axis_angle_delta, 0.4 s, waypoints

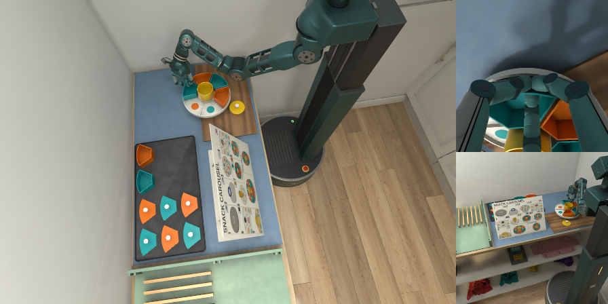R 598 -157 74, -2 8 -100, -90 -43 -1, 0, tips 0 -8 150, 7 4 151, -8 5 152. Base. Camera 434 668 1117, 1 -37 -93, -99 14 -6

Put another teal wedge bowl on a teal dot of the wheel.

position: -2.5 -2.4 0.1; rotation: -0.02 -0.01 -1.00 16.8; gripper: 0.1; thumb: -0.1 0.7 -0.4; index: -1.7 -0.2 -0.9; middle: 2.3 -1.3 -1.8
base: 0.0 0.0 0.0
